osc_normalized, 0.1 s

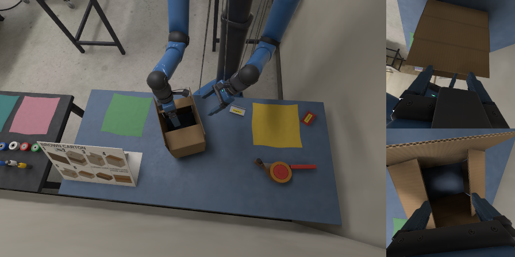R 558 -65 261, 13 22 -97, 74 63 24, 94. L 466 64 303, 48 -57 -67, 76 65 0, 81. Base. Camera 833 208 1067, -29 -19 -94, -41 91 -6

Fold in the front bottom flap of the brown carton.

[0.007, 0.005, -0.017, 0.000, 0.000, 0.000, -0.99, 0.007, -0.006, -0.006, 0.000, 0.000, 0.000, -0.72, 0.000, 0.000, 0.000]
